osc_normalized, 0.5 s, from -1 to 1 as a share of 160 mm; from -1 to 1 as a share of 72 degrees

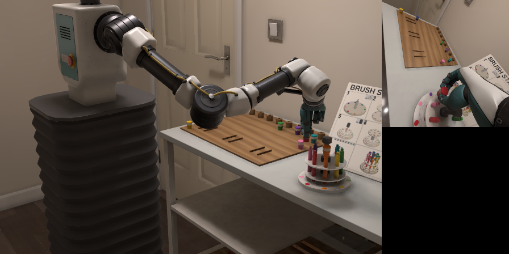R 484 -473 160, 3 2 -100, 74 67 4, 14, tips 15 33 124, 24 62 125, 6 63 124, -10 42 56, -22 41 51. Base. Camera -659 -1472 691, 54 78 -32, 81 -58 -3

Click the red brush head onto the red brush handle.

[-0.136, -0.318, 0.045, 0.001, 0.004, 0.030, 1.00, 0.000, 0.000, 0.000, 0.000, 0.000, 0.000, 0.000, 0.000, 0.000, 0.000, 0.000, 0.000, 0.000, 0.000, 0.000, 0.000, 0.000, 0.000]
